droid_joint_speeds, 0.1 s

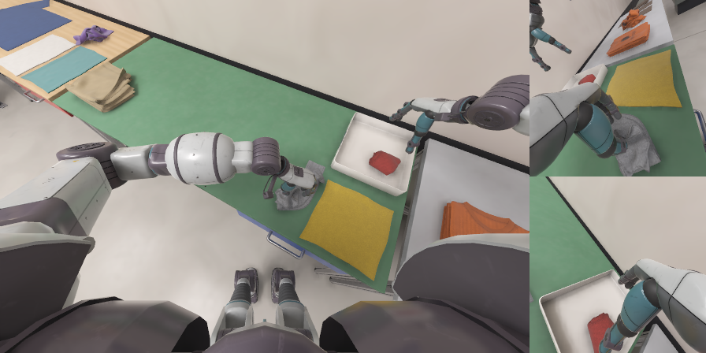R joints 17 95 -27 122 56 -41 47, 535 -482 1025, 0 0 -100, 100 1 0, 119, tips 21 -14 152, 30 128 154, 6 130 155. L joints 62 33 -87 123 50 -55 4, 369 -119 878, 0 0 -100, -7 100 0, 44, tips 21 -26 154, 30 -90 155, 6 -90 155. Torso joints 555. Base. Head 0 63. Camera 110 0 1515, 45 0 -89, 0 -100 0

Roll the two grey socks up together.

[0.00, 0.00, 0.00, 0.00, 0.00, 0.00, 0.00, 0.00, 0.000, 0.000, 0.000, 0.000, 0.000, 0.000, 0.000, 0.000, 0.000, -0.23, 0.34, 0.12, 0.16, -0.12, 0.55, -0.06, 0.63, 0.000, 0.000, 0.000, 0.000, 0.000, 0.000, 0.000, 0.000, 0.000, 0.000, 0.000, 0.000, 0.00, 0.00, 0.00]
